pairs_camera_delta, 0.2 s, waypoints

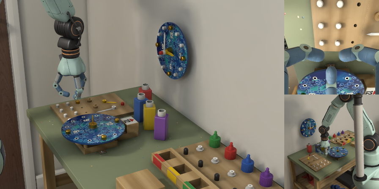R -239 7 1651, 0 92 40, 100 1 -2, 26, tips 0 -21 133, 18 10 133, -19 10 133. Base. Camera 779, 1 -91 -41

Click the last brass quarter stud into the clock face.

position x=-3 y=-17 z=+54 rotation rx=+0.5 ry=-0.1 rz=+0.1 grip=+1 thumb thumb_x=+0 thumb_y=+0 thumb_z=+0 index index_x=+0 index_y=+0 index_z=+0 middle middle_x=+0 middle_y=+0 middle_z=+0
